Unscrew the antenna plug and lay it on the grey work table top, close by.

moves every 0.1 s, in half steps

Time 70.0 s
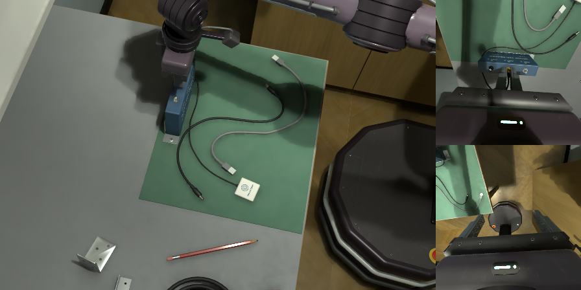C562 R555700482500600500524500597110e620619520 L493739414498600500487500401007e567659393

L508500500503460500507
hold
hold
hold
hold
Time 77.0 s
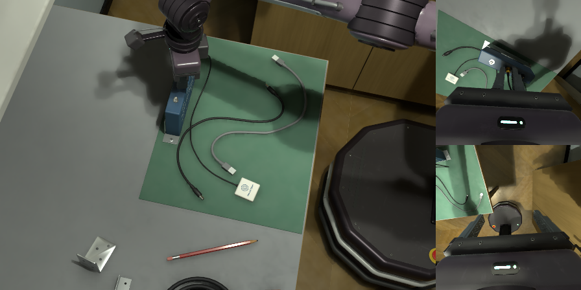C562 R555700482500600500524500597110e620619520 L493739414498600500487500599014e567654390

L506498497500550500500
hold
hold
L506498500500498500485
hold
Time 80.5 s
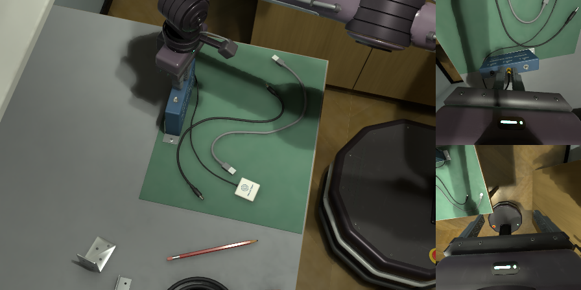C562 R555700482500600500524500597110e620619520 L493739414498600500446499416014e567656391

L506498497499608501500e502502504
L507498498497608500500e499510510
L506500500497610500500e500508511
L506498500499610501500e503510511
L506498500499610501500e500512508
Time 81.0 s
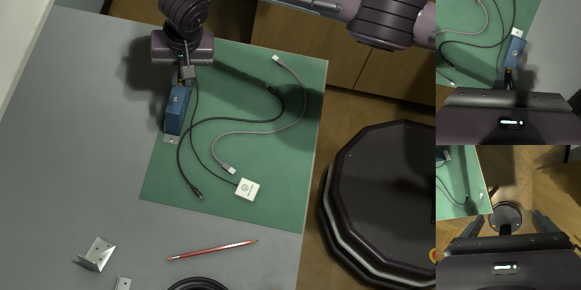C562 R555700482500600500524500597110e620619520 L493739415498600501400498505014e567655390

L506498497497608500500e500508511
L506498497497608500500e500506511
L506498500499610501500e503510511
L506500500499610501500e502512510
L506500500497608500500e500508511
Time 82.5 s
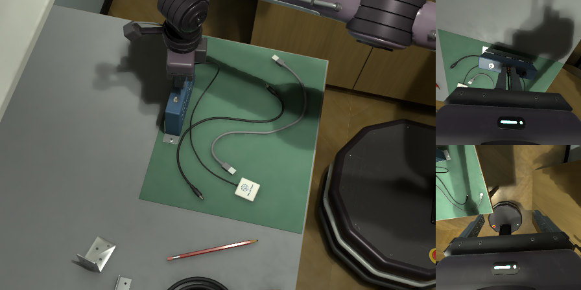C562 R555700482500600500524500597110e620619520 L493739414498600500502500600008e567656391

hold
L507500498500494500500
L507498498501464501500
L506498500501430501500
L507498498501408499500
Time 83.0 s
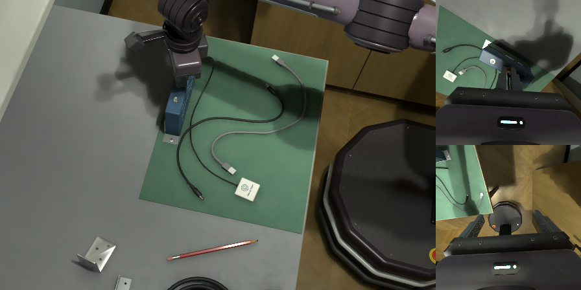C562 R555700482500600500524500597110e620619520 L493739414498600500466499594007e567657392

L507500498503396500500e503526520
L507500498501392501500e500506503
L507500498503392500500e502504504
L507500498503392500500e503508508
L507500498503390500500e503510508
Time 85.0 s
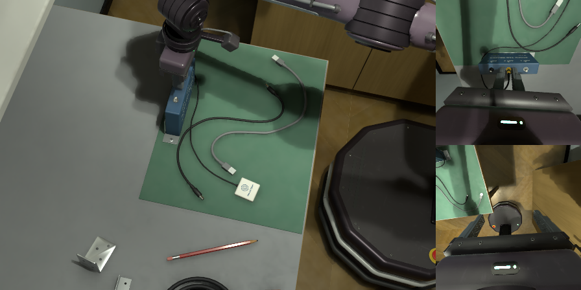C562 R555700482500600500524500597110e620619520 L493739414498600500472500404014e567657392

L507498498499604501500e503498503
L507500498497608500500
L506500500497608500500e502506513
L506498500499608501500e500512508
L507498498499610501500e502510507
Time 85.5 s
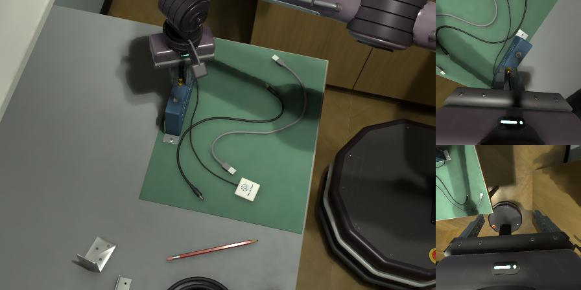C562 R555700482500600500524500597110e620619520 L493739415498600501401498483014e567655390

L506498497497610500500e500508511
L506498497497610500500e502510516
L506498500499610501500e500510508
L506500500499610501500e500508506
L506500497497608500500e499506507
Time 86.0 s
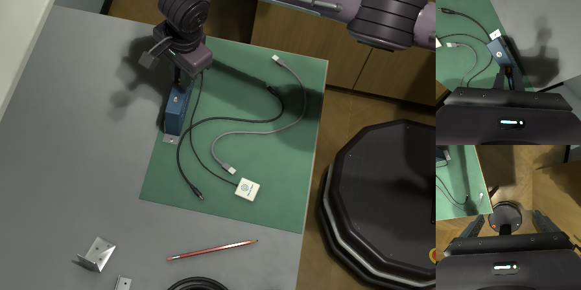C562 R555700482500600500524500597110e620619520 L493739414498600500429498570014e567655390

L504498498497608500500e499510513
L506498500499598501500e502514513
L507498498499582501500
L506498497500548500500
L506498497500516500500
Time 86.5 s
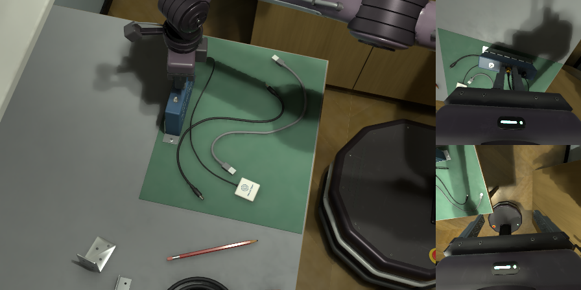C562 R555700482500600500524500597110e620619520 L493739414498600500500500600014e567654390

hold
L506498500500500500485
hold
hold
hold
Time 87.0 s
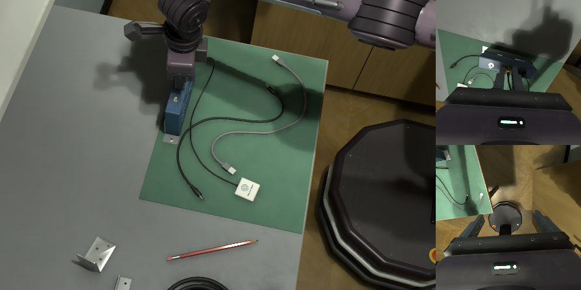C562 R555700482500600500524500597110e620619520 L493739414498600500502500600010e567654390

hold
hold
hold
hold
L504500498500464500500
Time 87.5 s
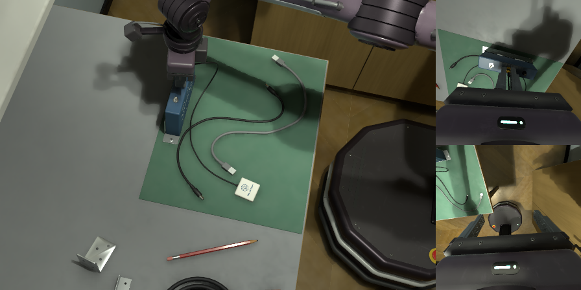C562 R555700482500600500524500597110e620619520 L493739414498600500498500600007e567654390

L504500498501426501500
L504500498501406501500
L506500500503396500500e500530523
L506500500503390500500e500520517
L507500498503390500500e500512508
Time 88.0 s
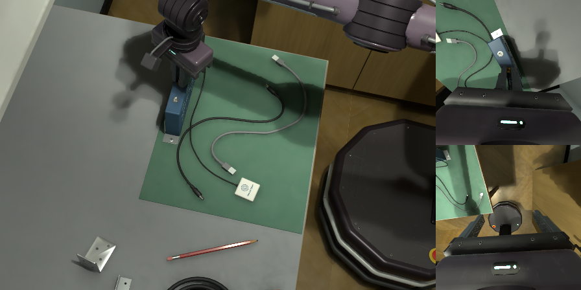C562 R555700482500600500524500597110e620619520 L493739414498600500418498557007e567659393

L507500498503392500500e503510508
L507500498503392500500e503506506
L507500498503390500500e503506506
L507500498503390500500e502508507
L507500498501390499500e500506511
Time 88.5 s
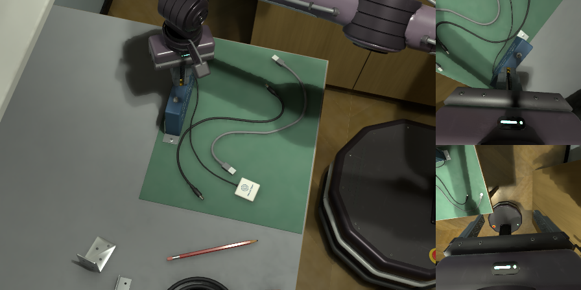C562 R555700482500600500524500597110e620619520 L493739414498600501409499458007e567660393

L507500498501390499500e500502508
L507500498501390501500e502506504
L507500498503392500500e500508506
L507500498503402500500e502510510
L507500498503418500510e502510507
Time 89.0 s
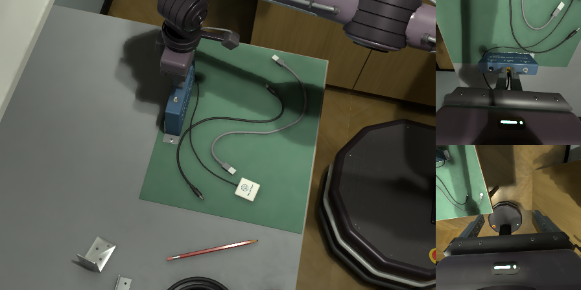C562 R555700482500600500524500597110e620619520 L493739414498600500484500401007e567659394

L507500498501450501507
hold
L508500500500498500500
hold
L507498498
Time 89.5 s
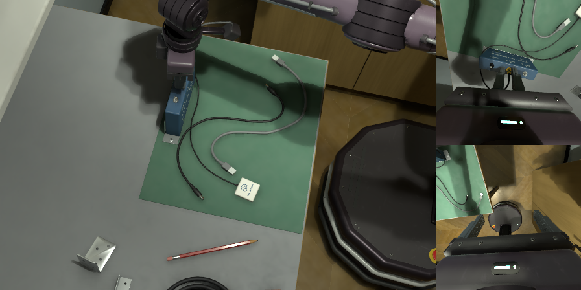C562 R555700482500600500524500597110e620619520 L493739415498600500499500400014e567660394

L506496497500506500500
L507496496500536500500
L508498500500570500500
L508498497499592501500
L508500497499604501500
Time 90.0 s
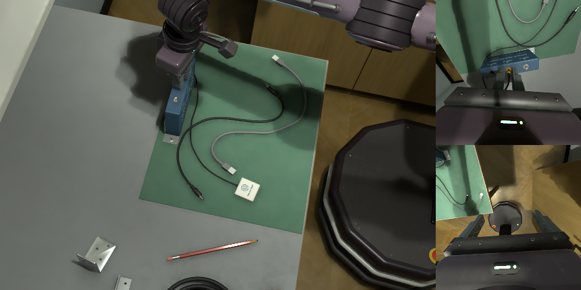C562 R555700482500600500524500597110e620619520 L493739414498600500445499416014e567656391

L506498497499608501500e502502504
L504498498497608500500
L506500500497608500500e500512514
L506498500497610500500e499512513
L506500500499610501500e502510510
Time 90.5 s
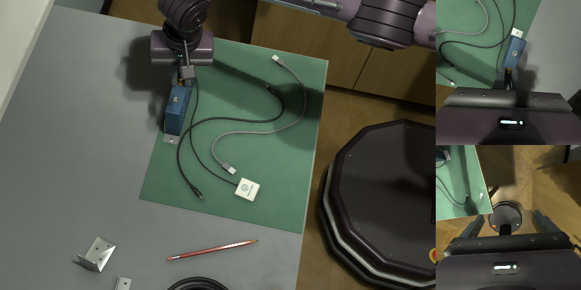C562 R555700482500600500524500597110e620619520 L493739414499600500400499505014e567655391

L506498500499610501500e500510508
L506498497497608500500e499508510
L506498497497608500500e500508511
L506498500499610501500e500512508
L506498500499608501500e500512508
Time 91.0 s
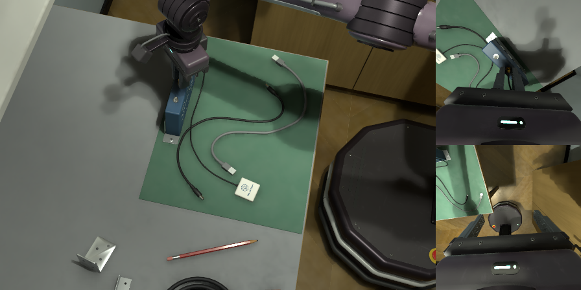C562 R555700482500600500524500597110e620619520 L493739414498600500444499583014e567655391

L506500497497598500500
L506498497497582500500e499512513
L506498500500550500500
hold
hold
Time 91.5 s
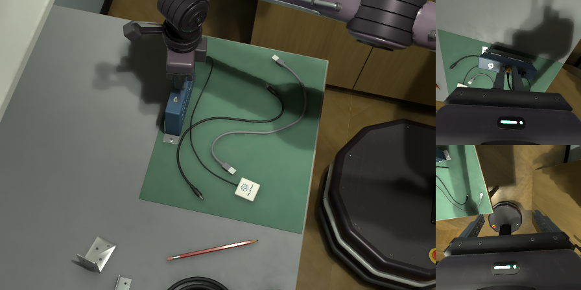C562 R555700482500600500524500597110e620619520 L493739414498600500502500600014e567656391

L506498497500500500485
hold
hold
hold
hold
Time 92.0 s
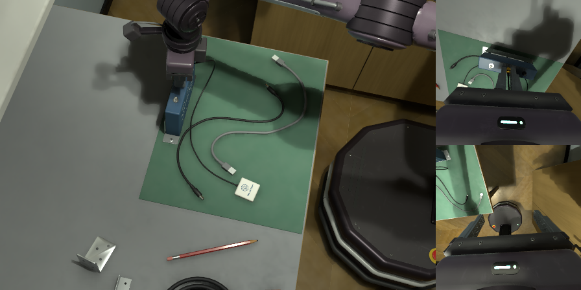C562 R555700482500600500524500597110e620619520 L493739414499600500502500600008e567656391

hold
L507500498500494500500
L507500498500464500500
L507500498501430501500
L506500500501408501500
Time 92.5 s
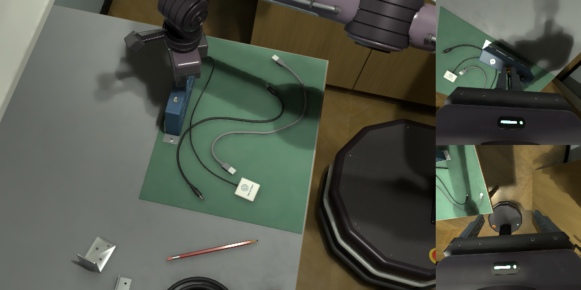C562 R555700482500600500524500597110e620619520 L493739414498600500466499594007e567657392

L507500498503396500500e503524520
L507500498503392500500e502512510
L507500498503390500500e504506507
L506500500503390500500e503506508
L506500500503390500500e504504507
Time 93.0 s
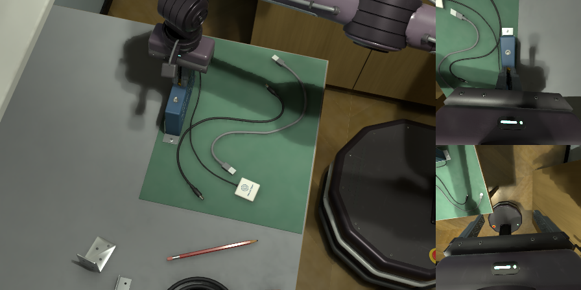C562 R555700482500600500524500597110e620619520 L493739414498600500402498519007e567660394

L506500500503392500500e502506507
L506500500503392500500e502508507
L506500500501390501500e502508507
L506500500501390501500e499506504
L506500500503390500500e497506506
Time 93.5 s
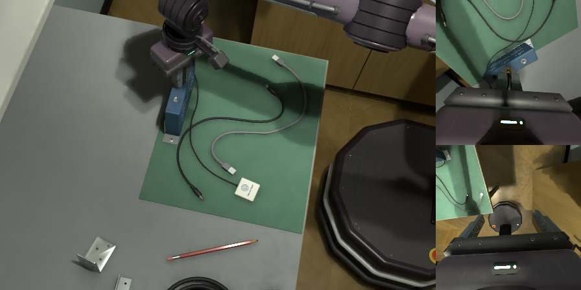C562 R555699482500600500524500597110e620619520 L493739414498600500427498432007e567659394

L506500500503392500500e502508510
L506500500503402500500e500510508
L506500500503418500510e499506504
L506500500501450501507
hold
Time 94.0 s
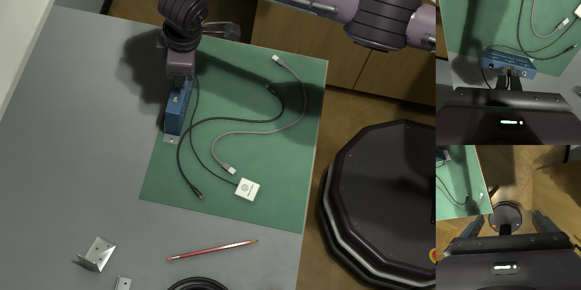C562 R555700482500600500524500597110e620619520 L493739414498600500499500400008e567659394

hold
hold
hold
L508496497500506500500
L508496497500536500500
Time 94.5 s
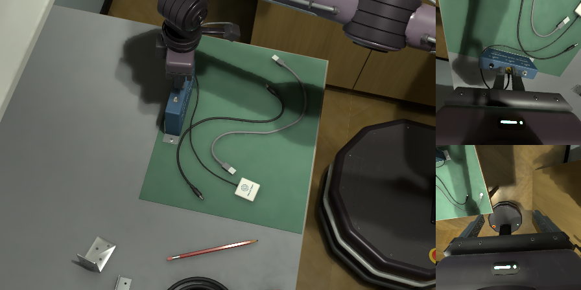C562 R555700482500600500524500597110e620619520 L493739414498600500497500400014e567659393

L507498498500568500500
L506500497499592501500
L506500497497604500500
L506498497497608500500e500502508
L506498500499610501500e500512508
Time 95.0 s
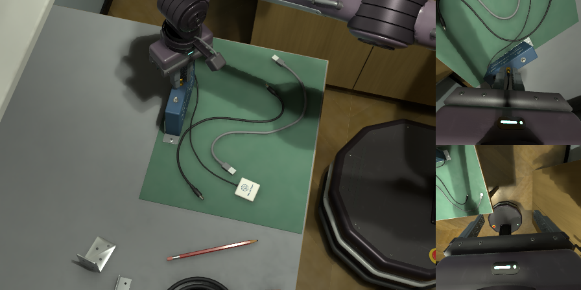C562 R555700482500600500524500597110e620619520 L493739414498600500422499437014e568655391

L507500498499608501500e500512506
L507498498497608500500e500508511
L507498498497610500500e500508511
L506498500499610501500e500510508
L504498498499610501500e500510508
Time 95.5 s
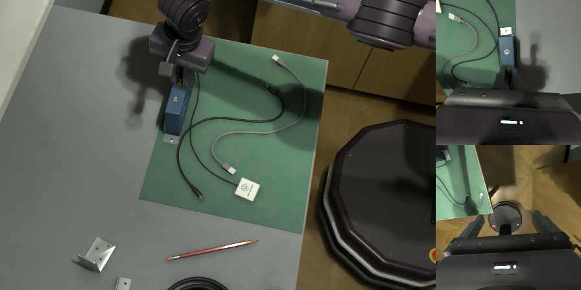C562 R555699482500600500524500597110e620619520 L493739414498600500411498545014e567655391

L504498498497610500500e500510514
L506498500497608500500e500506511
L506498500499606501500e500506506
L506498497499598501500e500508506
L506500497499584501500e502512510
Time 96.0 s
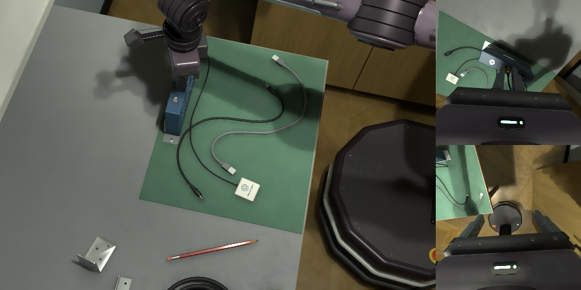C562 R555699482500600500524500597110e620619520 L493739414498600500480499598014e567655391

L507500498500550500500
hold
hold
L506498497500500500485
hold
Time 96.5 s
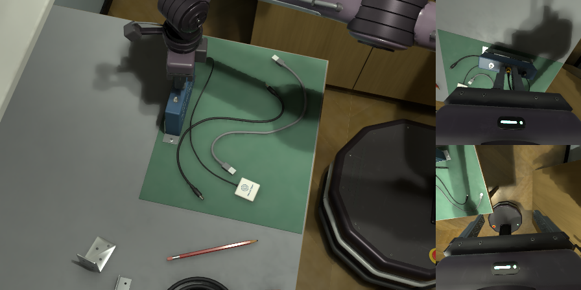C562 R555700482500600500524500597110e620619520 L493739414498600501502499600014e567655390

L506498500
hold
hold
hold
hold
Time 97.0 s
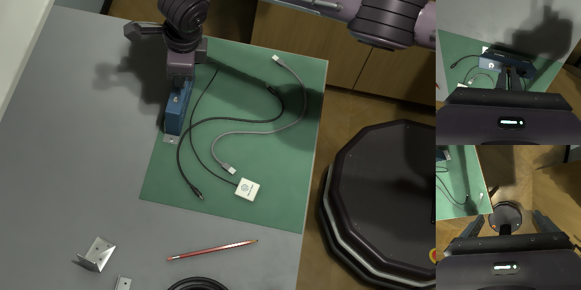C562 R555700482500600500524500597110e620619520 L493739414498600501502499600007e567655390

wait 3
L506500500
hold
hold
L504500501500464500500
L504500501500426500500
L504500501501406501500
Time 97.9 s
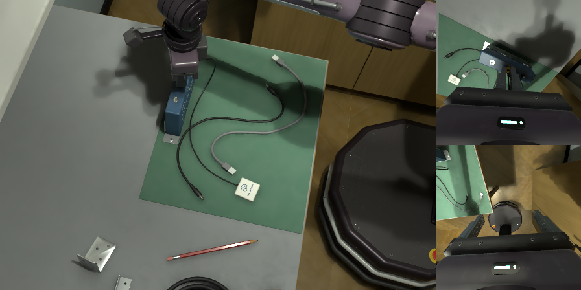C562 R555699482500600500524500597110e620619520 L493739414499600500475500597007e567658393

L506500500503396500500e500524517
L506500500503390500500e502510510
L506500500501390501500e500506506
L506500500501390501500e500506506
L506500500504388501500e502510504
